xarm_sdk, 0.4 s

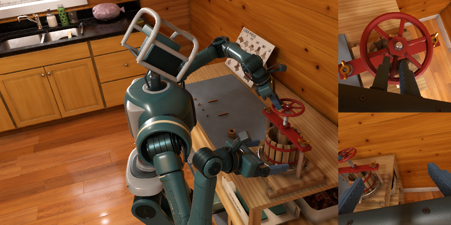R 353 -330 438, 87 39 -31, 41 -91 0, 110. L 501 52 348, 51 -13 -85, -26 -96 -1, 18. Base. Camera 131 -982 1047, -6 83 -55, 99 0 -10
right.set_servo_cartesian([352.9, -329.9, 438.5, 179.5, -71.7, 24.8])
right.set_gripper_position(850)
left.set_servo_cartesian([500.9, 52.2, 348.0, -179.4, -31.8, -15.5])
left.set_gripper_position(136)
base.move(0.0, 0.0, 0.0)

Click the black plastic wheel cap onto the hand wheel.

left.set_servo_cartesian([500.1, 63.1, 372.0, -179.4, -31.8, -15.3])
left.set_gripper_position(324)
